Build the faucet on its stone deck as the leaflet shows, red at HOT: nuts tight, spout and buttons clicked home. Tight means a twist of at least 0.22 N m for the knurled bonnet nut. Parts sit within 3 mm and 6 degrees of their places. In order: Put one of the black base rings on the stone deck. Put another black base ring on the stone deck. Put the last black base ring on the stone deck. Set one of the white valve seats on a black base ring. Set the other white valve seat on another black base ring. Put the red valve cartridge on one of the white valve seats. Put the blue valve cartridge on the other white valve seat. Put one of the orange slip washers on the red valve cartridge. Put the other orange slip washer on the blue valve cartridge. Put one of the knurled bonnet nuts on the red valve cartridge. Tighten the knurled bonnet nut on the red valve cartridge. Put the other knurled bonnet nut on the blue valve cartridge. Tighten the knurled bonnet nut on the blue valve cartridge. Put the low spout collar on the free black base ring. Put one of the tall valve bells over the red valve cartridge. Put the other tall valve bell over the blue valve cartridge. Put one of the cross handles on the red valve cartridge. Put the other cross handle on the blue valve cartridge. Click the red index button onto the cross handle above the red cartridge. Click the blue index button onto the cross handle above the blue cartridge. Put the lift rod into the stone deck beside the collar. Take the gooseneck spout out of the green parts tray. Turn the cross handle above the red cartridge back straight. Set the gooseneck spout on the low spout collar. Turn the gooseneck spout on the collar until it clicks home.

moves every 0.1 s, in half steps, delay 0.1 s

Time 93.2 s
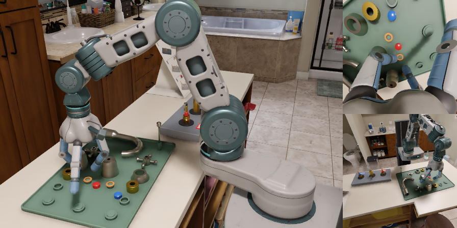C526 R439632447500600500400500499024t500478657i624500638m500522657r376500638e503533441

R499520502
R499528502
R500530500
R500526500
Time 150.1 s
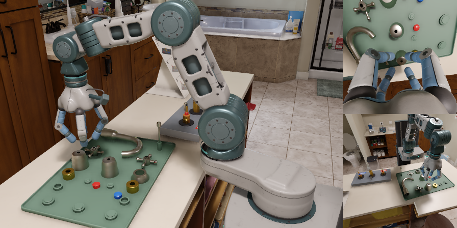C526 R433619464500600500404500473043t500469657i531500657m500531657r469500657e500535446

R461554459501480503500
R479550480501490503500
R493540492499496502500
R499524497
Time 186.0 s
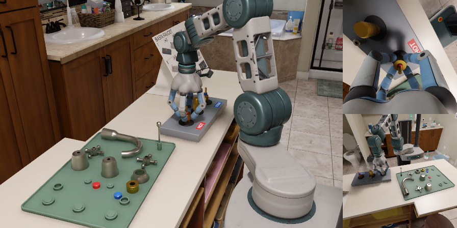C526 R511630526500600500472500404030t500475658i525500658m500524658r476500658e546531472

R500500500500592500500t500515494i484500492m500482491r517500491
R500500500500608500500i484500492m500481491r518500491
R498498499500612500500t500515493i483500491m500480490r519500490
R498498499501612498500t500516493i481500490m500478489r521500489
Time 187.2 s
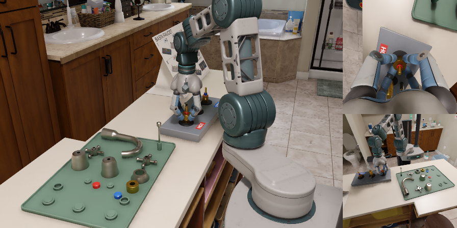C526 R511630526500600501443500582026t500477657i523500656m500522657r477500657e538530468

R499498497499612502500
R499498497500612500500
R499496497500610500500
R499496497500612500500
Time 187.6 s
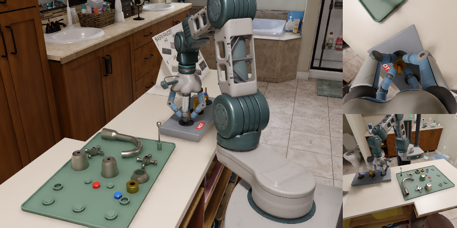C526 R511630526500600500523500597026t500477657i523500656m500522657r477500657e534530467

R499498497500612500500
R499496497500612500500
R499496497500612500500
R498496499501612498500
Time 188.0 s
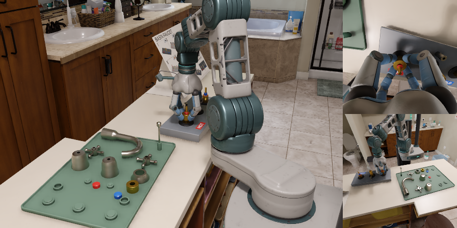C526 R511630526500600500587500549026t500477657i523500656m500522657r477500657e531531466

R498496499501604498500
R498496499502566501500i479499489m499476487r523499488
R498496499502526501500
hold
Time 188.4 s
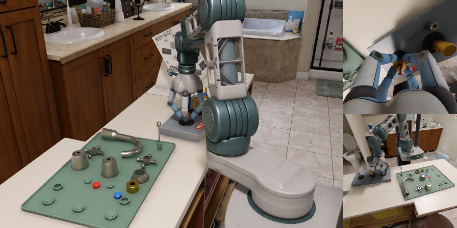C526 R511630526500600500598500483026t500477657i523500656m500522657r477500657e528531464

hold
hold
Rt500508496i489500495m499488494r512500494
Rt500501500i499500500m500501500r500500499
Rt500498500i502500500m500502500r498500500
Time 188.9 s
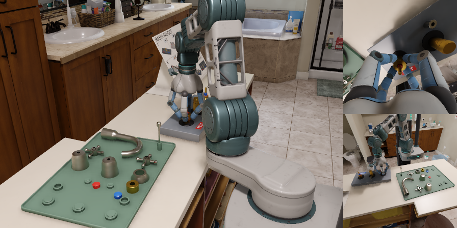C526 R511630526500600500598500481027t500477657i523500657m500523657r477500657e528531464

Rt500496500i504500500m500504500r496500500
Rt500494499i505500499m500505499r494500500
Rt500495500i506500500m500505500
Ri503500500m500503500
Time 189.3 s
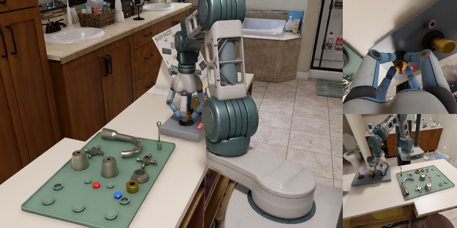C526 R511630526500600500598500480037t500472657i528500657m500528657r472500657e528531464

Ri501500501r499500501
R500492500
R501474498
R498450495
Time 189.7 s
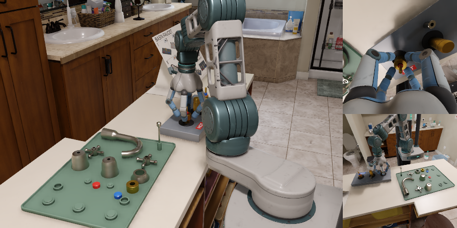C526 R511628526500600500598500480040t500470657i530500657m500530657r470500658e528531464

R493426487500498500500
R483422464498494499500
R470434437498490499500
R458456412498486499500e507490422
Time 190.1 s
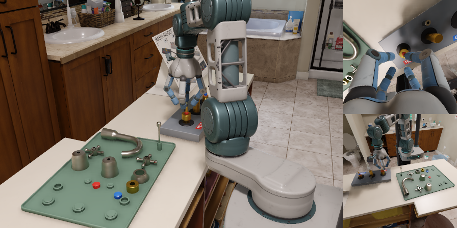C526 R509614520500600500599500483040t500470657i530500658m500530657r470500658e530529456

R453480400498484499500
R453498396498484499500
R451506397498484499500
R451506397500482500500
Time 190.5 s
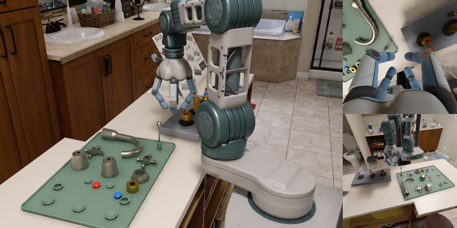C526 R499610499500600501600500494040t500470657i530500658m500530657r470500658e531527439

R452506398499482502500
R453506396497482501500
R452506395498482499500
R451506397498482499500
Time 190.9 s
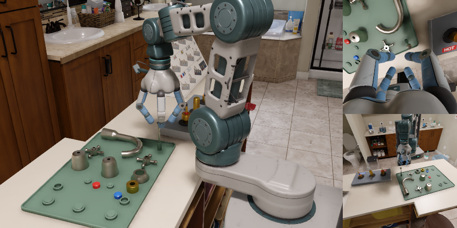C526 R489611477500600501600500508040t500470657i530500658m500530657r470500658e533528424

R452506398497482501500
R452510398497484501500
R452518398500484500500
R457532407500486500500
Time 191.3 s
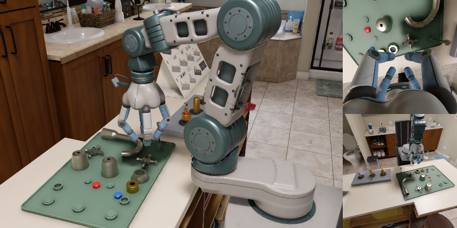C526 R479613455500600500598500520040t500470657i530500658m500530657r470500658e535529415

R464554422497486501500
R474566447497490501500e475494509
R485568472e471494516
R497558489
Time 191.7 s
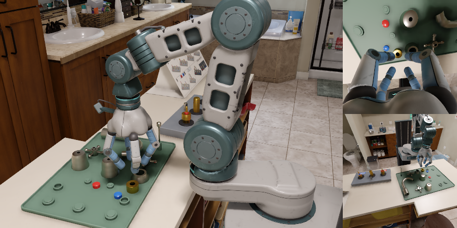C526 R472625440501600500596499529041t500470657i530500658m500530657r470500658e531528413

R501542498
R499524502
R499510502
hold
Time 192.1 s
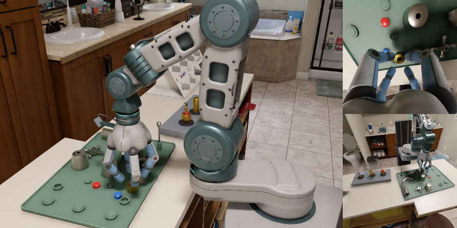C526 R472633439501600500596500528041t500470657i530500658m500530657r470500658e526527415

hold
hold
hold
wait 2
R500510500500498500500
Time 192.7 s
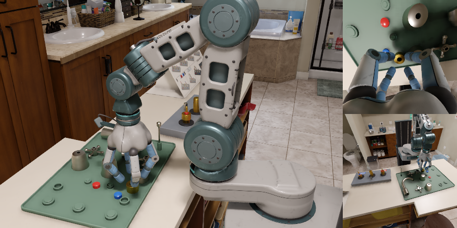C526 R472633439500600500596500528041t500470657i530500658m500530657r470500658e526527415

R500520500
R500528500
R500532500502500501500
R501526498
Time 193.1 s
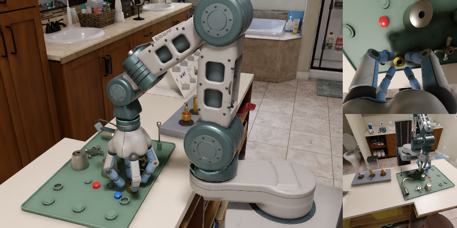C526 R471638439500600500596500529041t500470657i530500658m500530657r470500658e523527417

R501518498
R500508500
hold
hold
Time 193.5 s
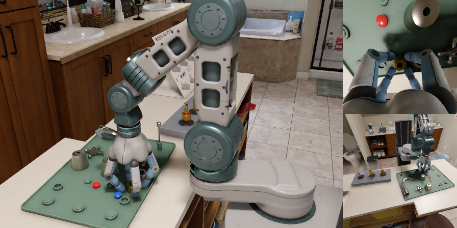C526 R472641439500600500596500529041t500470657i530500657m500530657r470500658e521527418

Rt500505500i495500500m500495500r506500500
hold
Rt500505500i495500500r506500500
Ri495500500m500495500r504500500
Rt500503499i496500499m500496499r505500498
Rt500508497i488500495m500489495r513500494
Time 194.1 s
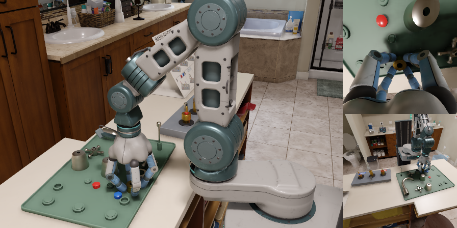C526 R472641439500600500596500529031t500474658i525500658m500525657r475500658e521527418

R500502500t500512495i483500492m500484492r518500491
Rt500511495i484500492
Rm500486493
hold
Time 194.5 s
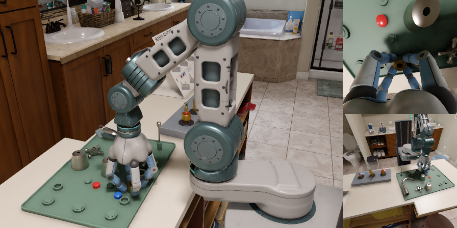C526 R472641439500600500596500529028t500476657i524500657m500523657r477500657e520527418

hold
R500482500
R500460500
R502434501
R502414505500498500500t500510495i483500492m500485493r518500491
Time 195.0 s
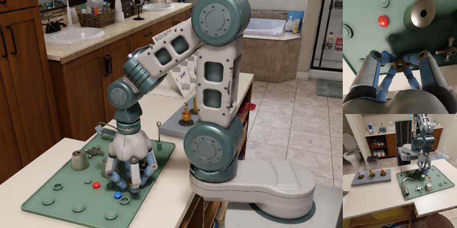C526 R472637439500600500596500529028t500476657i523500657m500523657r477500657e524527416

R509406518498488499500t500512494i481500490m500483491r520500489
R517408536499478497500t500513494i479500489m500480490r522500489
R525428559499468497500t500514494i478500488m500479489r523500488
R533450574500462500500
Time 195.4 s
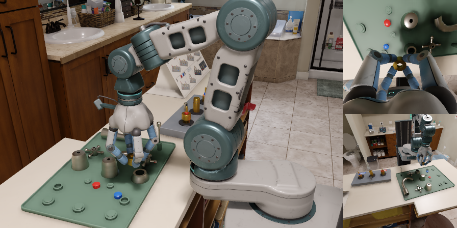C526 R473618442499600500593500537027t500476656i523500657m500523656r477500657e535529413

R539474584500460500500
R540488587501462498500
R539496584499462497500
R537498580500460500500e505496546
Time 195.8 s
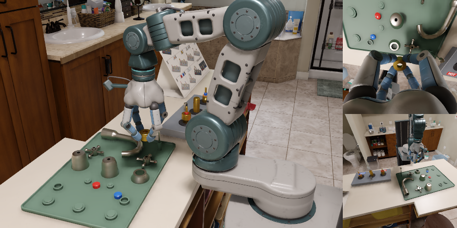C526 R481611459499600500579500562027t500477657i523500657m500523656r477500657e538529418

R537498579500460500500
R537500576500462500500
R532500571501462498500
R531498569503460499500
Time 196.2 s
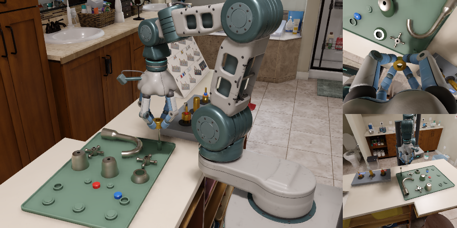C526 R489611476500600499558501582027t500477657i523500657m500523656r477500657e539528427

R532498567502460501500
R532498567500462500500
R532500567500462500500
R531500566500460500500
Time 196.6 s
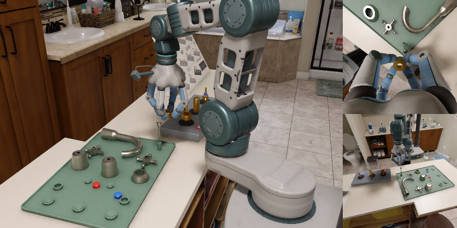C526 R496611491500600500532500595027t500477657i523500657m500523656r477500657e539527437

R532498564500460500500
R530498563500462500500
R530500563502462501500
R532500564502462501500
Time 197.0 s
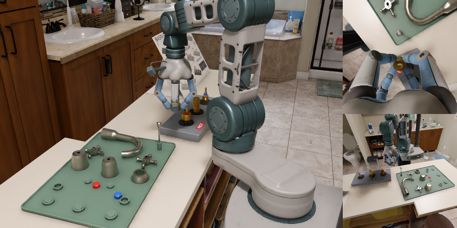C526 R502611505500600499503501600027t500477657i523500657m500523656r477500657e539527447

R531498566500460500500
R531498566500460500500
R531500569502462501500
R533500570502462501500
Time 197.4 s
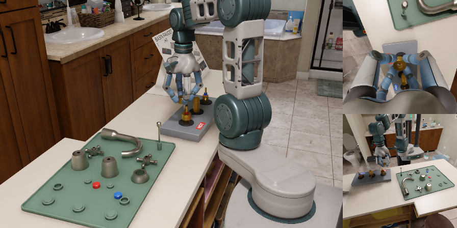C526 R508611520500600499473501596027t500477657i523500657m500523656r477500657e540528458

R533498570502460501500
R534498572500460500500
R535500575501462498500
R536500578503462499500
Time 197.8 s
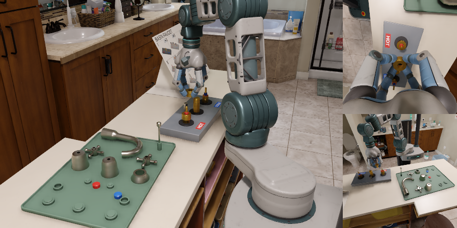C526 R516610535500600499447501585027t500477657i523500657m500523656r477500657e542530470

R538498581502462501500
R539498584502462501500
R542500588502462501500
R541502585502462501500
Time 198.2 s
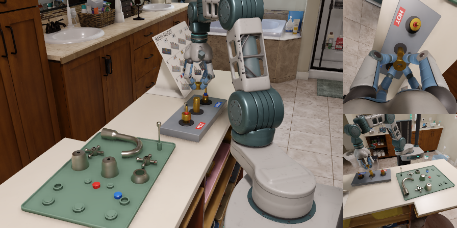C526 R524610552500600499425500566027t500477657i523500657m500523656r477500657e544535484

R537506576502466501500
R530510563503472499500
R520514544501482498500
R509516525500492500500
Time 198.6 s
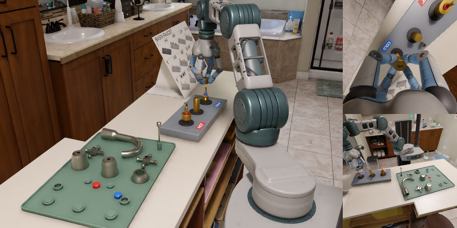C526 R531611569500600499411500545027t500477657i523500657m500523656r477500657e547545499

R503512511502498501500
R501504503502492501500
R499498497502456501500
R498498499502418501500
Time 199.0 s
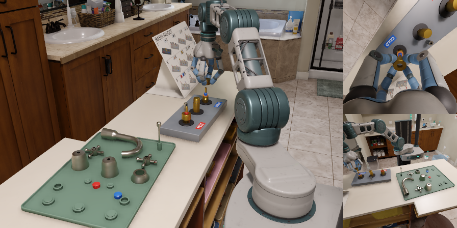C526 R533614572500600499408500540027t500477657i523500657m500523656r477500657e547548502

R500500500500400500500
R500500500500396500500
R500500500500394500500
R501498498500396500500
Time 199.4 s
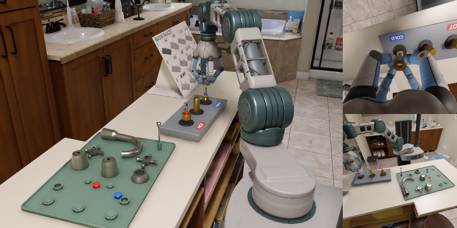C526 R532614572500600500404500473027t500477657i523500657m500523656r477500657e549548502

R500498500500396500500
R498500499502402501500
R500500500502438501500
hold
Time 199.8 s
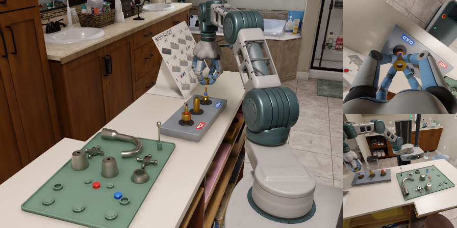C526 R532614572500600500448500414027t500477657i523500657m500523656r477500657e551549503

R500498500500496500500
R500500500i477499488r523499488
hold
hold
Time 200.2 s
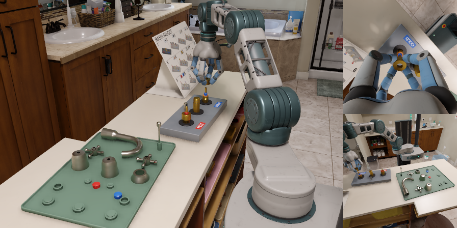C526 R533614572500600500458500409027t500477657i523500657m500523656r477500657e551549502

hold
R498502499
R498506499
R501510498
R501510498
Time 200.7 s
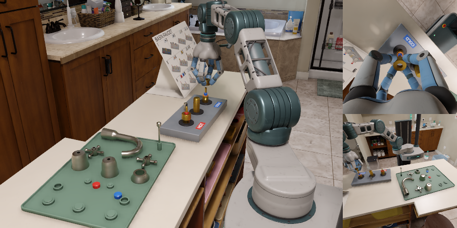C526 R532615572500600500458500409027t500477657i523500657m500523656r477500657e551549503

R501510498
R498510499
R500510500
R500512500
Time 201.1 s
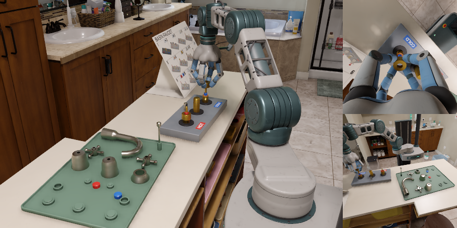C526 R532617572500600500458500409027t500477657i523500657m500523656r477500657e551549502

R500512500
R500510500
R500510500
R501510498
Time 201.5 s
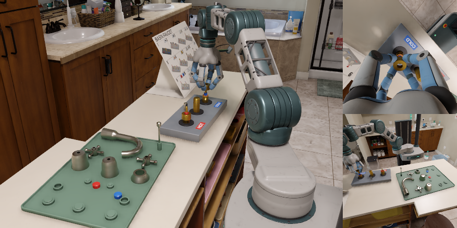C526 R533620572500600500458500409027t500477657i523500657m500523656r477500657e551549503

R501512498
R500510500
R500510500e504506505
R500510500t500513494i477499488m499480490r523499488e504506505
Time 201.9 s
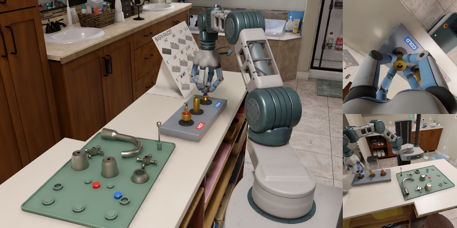C526 R533622572500600500458500409027t500477657i523500657m500523656r477500657e551549503

R500510500i477499488m499480490r523499488e504504502
R498512499i477499488m499480490r523499488
R500512500i477499488m499480490r523499488
R502510501i477499488m499480490r523499488
